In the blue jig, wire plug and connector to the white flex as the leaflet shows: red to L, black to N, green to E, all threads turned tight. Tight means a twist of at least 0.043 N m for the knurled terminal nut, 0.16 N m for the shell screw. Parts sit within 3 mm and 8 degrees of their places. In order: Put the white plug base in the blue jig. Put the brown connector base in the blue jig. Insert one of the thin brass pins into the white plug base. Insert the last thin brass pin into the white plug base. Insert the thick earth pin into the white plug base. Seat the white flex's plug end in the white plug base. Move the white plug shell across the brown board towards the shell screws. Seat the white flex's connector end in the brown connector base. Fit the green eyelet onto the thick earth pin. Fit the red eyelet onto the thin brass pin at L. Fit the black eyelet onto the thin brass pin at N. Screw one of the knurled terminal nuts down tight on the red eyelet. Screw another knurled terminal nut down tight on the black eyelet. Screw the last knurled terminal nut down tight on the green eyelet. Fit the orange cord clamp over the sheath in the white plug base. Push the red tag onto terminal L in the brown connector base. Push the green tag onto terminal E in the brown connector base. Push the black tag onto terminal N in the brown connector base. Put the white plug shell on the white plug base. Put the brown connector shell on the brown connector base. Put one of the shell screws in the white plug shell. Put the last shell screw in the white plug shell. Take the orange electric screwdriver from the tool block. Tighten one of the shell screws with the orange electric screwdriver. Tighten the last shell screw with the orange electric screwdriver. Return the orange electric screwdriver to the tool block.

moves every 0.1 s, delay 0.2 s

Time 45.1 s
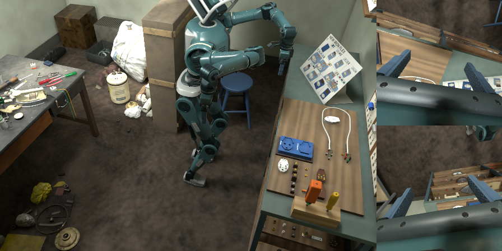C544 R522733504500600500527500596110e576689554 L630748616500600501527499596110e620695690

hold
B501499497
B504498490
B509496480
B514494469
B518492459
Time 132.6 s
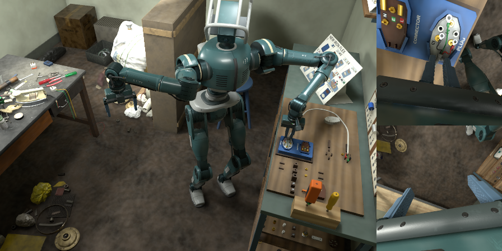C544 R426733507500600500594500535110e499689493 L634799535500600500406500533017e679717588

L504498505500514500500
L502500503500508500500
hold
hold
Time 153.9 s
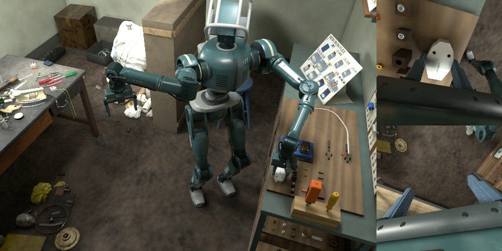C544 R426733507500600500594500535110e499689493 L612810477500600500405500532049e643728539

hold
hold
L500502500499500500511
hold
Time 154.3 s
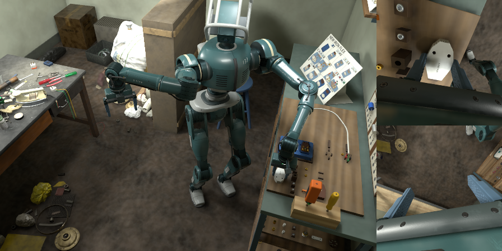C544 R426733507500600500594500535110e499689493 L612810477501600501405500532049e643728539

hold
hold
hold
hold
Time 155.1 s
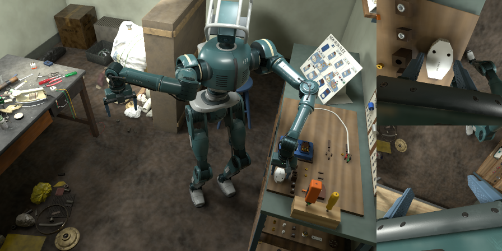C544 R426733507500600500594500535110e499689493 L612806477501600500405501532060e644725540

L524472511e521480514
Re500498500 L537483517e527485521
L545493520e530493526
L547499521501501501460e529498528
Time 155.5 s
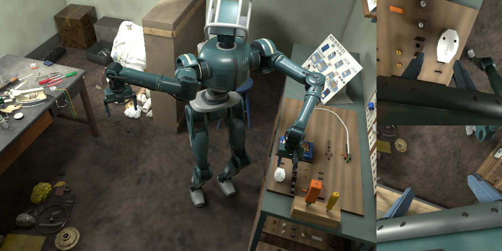C544 R426733507501600500594500535110e499688493 L622795481501600500405501532060e653717546

L547500521501501501460e526498528
L547500521500500500460
L547500521500500500466
L548500521
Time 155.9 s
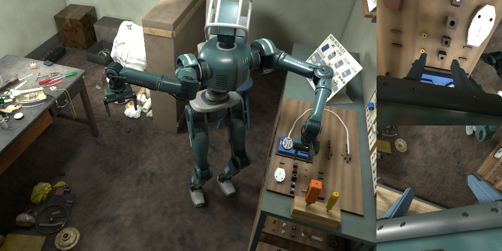C544 R426733507501600500594500535110e499689493 L641794490500600500406500533041e665717558

L548501521
L548501521
L547500521
L547500521
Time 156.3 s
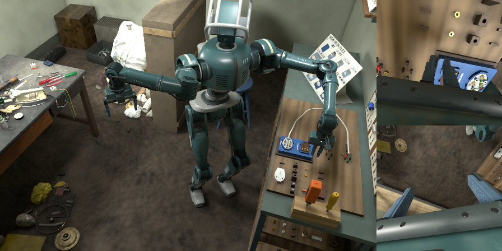C544 R426733507500600500594500535110e499688493 L662794499499600500406499533016e672717570

L547500521
L547500521e507500519
L542500519e505497516
L537500517
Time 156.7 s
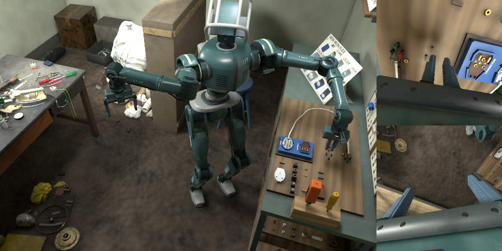C544 R426733507500600500594500535110e499689493 L681794508499600500406499533016e676718580

L527500512
L517501508
L508500504
L503500501
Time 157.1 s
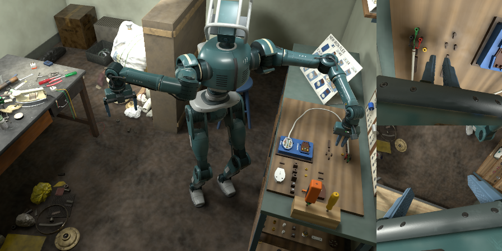C544 R426733507500600500594500535110e499688493 L694794514499600500406499533016e678718584

hold
hold
L493503508
L489507516500501499500
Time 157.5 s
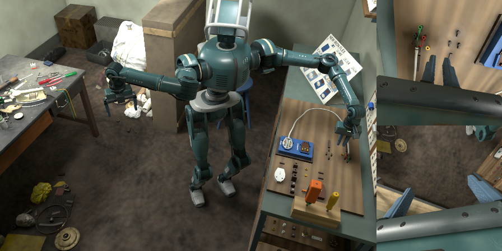C544 R426733507500600500594500535110e499688493 L694795514499600500406499533016e678718584

L497512517500502499500
L509516512
L520516504500501500500
L526513496
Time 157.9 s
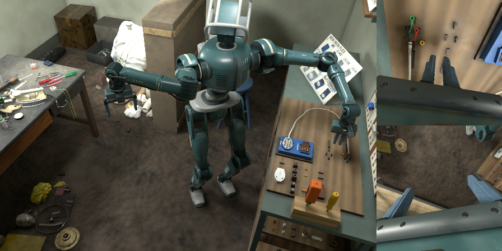C544 R426733507500600500594500535110e499688493 L695800520500600500406500535016e679719589

L529510492
L528510492
L523508493
L517506495
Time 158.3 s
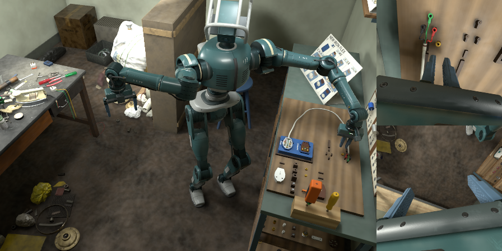C544 R426733507500600500594500535110e499688493 L706804517500600500406500535016e677723583

L509503498
hold
hold
L501504498500499498500
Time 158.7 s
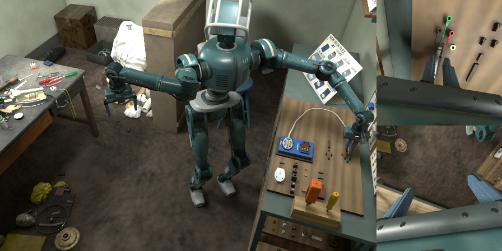C544 R426733507500600500594500535110e499688493 L710806517500600500406500535016e676725579

L502508498499499497500
L502510498499499498500
L502508499
L500505499
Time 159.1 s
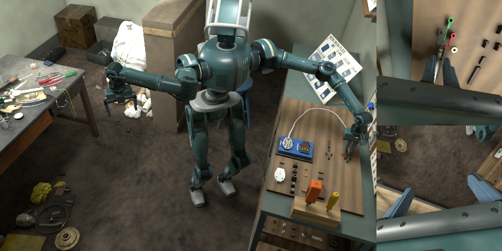C544 R426733507500600500594500535110e499688493 L710808516503600499406503534016e675726578

hold
hold
hold
L501500500500500500484
hold
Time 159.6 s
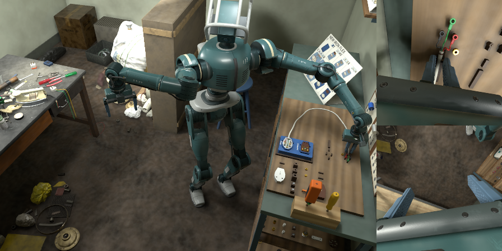C544 R426733507500600500594500535110e499688493 L710810516503600499406503534016e675727578

L500500500
hold
hold
hold
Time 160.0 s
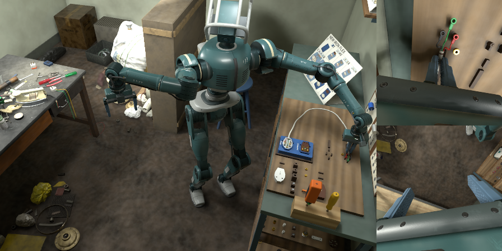C544 R426733507500600500594500535110e499688493 L711810516503600499406503534007e675727578

hold
hold
L498493501
L494485502
L486479505
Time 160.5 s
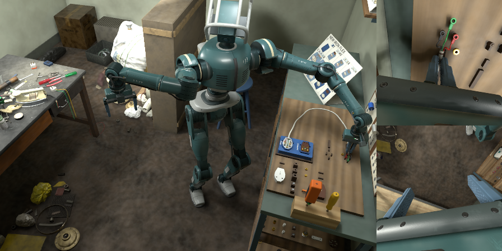C544 R426733507500600500594500535110e499688493 L710809516503600499406503534007e675726578

L477478508
L471477510
L468476511
L466477512
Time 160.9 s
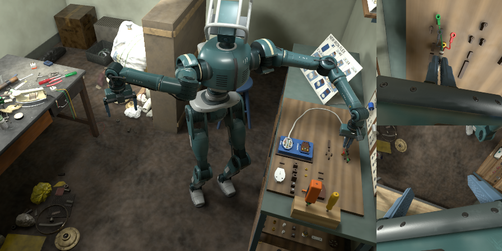C544 R426733507500600500594500535110e499688493 L702800519503600499406504534007e679720587

L463481512
L458487513e502492518
L454493514e501492514
L452498515e501498512
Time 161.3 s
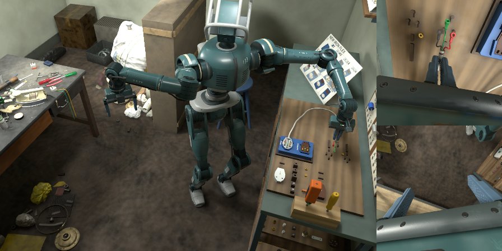C544 R426733507500600500594500535110e499688493 L686791524503600499406504534007e680716597

L451500515e501502510
L453500514e500501504
L457501512500499500500e500499501
L468505509e500501498
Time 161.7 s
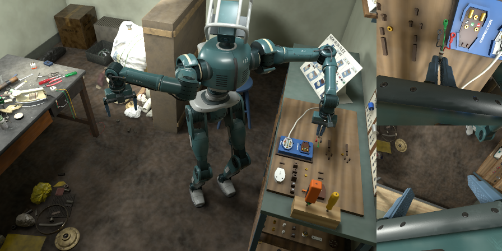C544 R426733507500600500594500535110e499688493 L665791530503600499406503534007e680716601

L480509505e500501497
L491511502
L498510500
L500506501
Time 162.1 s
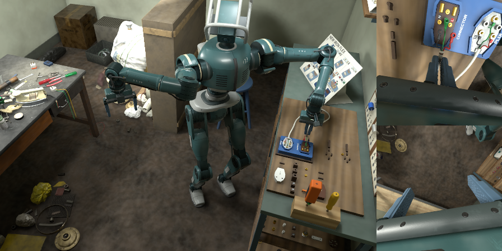C544 R426733507500600500594500535110e499689493 L656794533503600499406504533007e680716600

hold
L500500500
hold
hold
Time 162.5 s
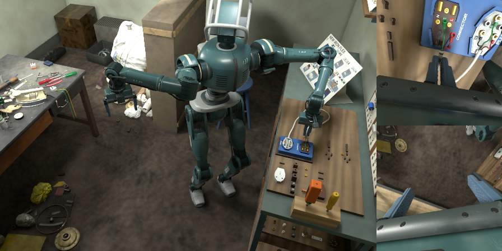C544 R426733507500600500594500535110e499689493 L656795533503600499406503533007e680717600

L499501496
L498503491
L498505491
L499508495
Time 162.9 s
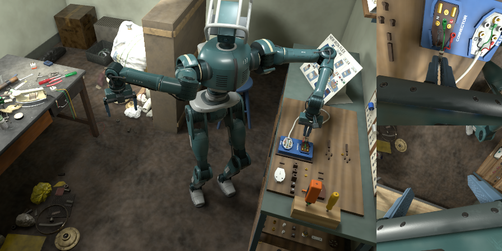C544 R426733507500600500594500535110e499689493 L655796531503600499406503533007e680717598

L500509498
L501508500
L503506500
L505504500
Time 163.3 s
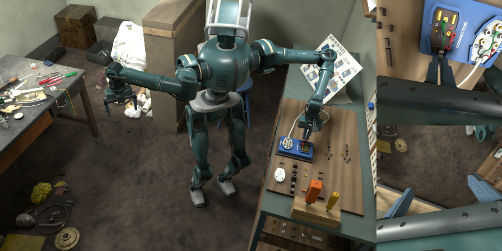C544 R426733507500600500594500535110e499689493 L655799530503600499406503533007e680718595

L504504499
L502505499
L500505500
L500502500
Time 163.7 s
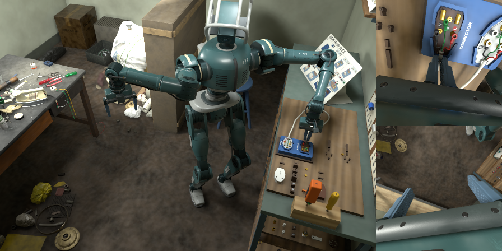C544 R426733507500600500594500535110e499689493 L656801530503600499406503533007e680718595

hold
hold
L500500500500500500513
hold
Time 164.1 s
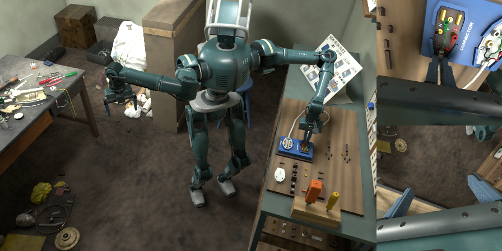C544 R426733507500600500594500535110e499689493 L656802530503600499406503533007e680719595

hold
hold
hold
hold
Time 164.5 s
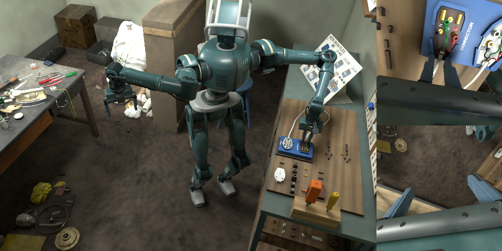C544 R426733507500600500594500535110e499689493 L656802530503600499406503533020e680719595

L500496500
L500492500
L499492499501500502500
L499495498501499503500
L499497498
hold
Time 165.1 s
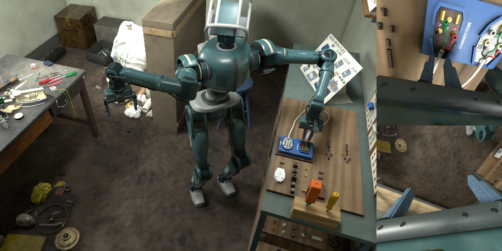C544 R426733507500600500594500535110e499689493 L656799529501600500405501533020e680718596

hold
hold
L499501497500504500500
L498501494500507500500
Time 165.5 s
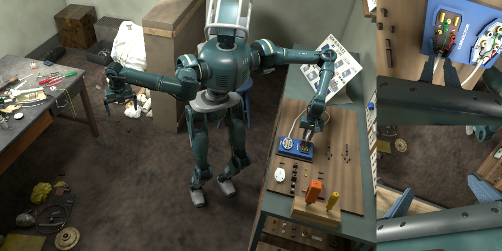C544 R426733507500600500594500535110e499689493 L656798529501600500405501532020e680718595

L498501493501508500500
L498501494500506500500
L499500497500503500500
hold
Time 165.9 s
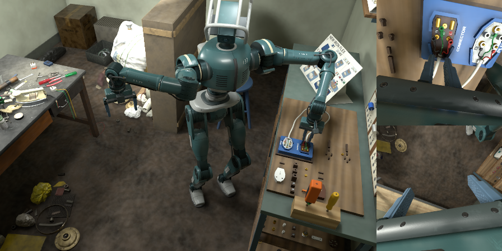C544 R426733507500600500594500535110e499689493 L655799527501600500409500541020e680718593

L500500500
L500500500500500500487
hold
L500500500
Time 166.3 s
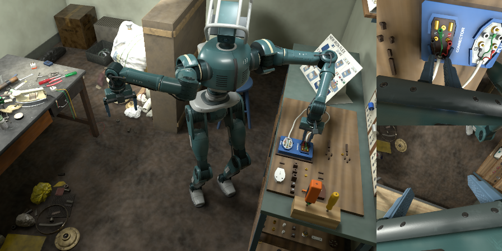C544 R426733507500600500594500535110e499689493 L655799526501600500409500542018e680718592

hold
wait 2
L500502500
L500503500
L500504500
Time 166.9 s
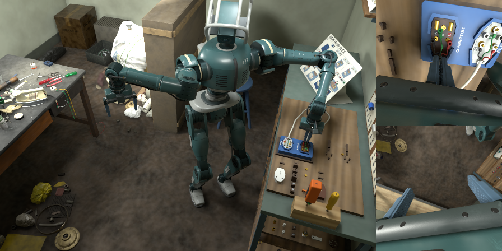C544 R426733507500600500594500535110e499689493 L655799526501600500409500542004e679718592

L500504500
L500503500
L500503500500499500500
L500503500500496500500
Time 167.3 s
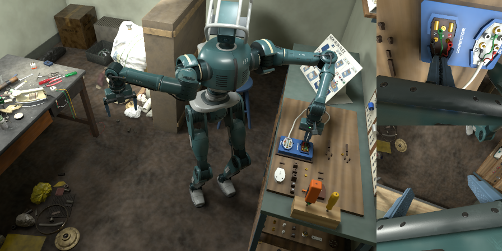C544 R426733507500600500594500535110e499689493 L655800526501600500409500542004e679718592

L500503500500494500500
L500503500500492501500
L500503501500492501500
L500504501500495500500
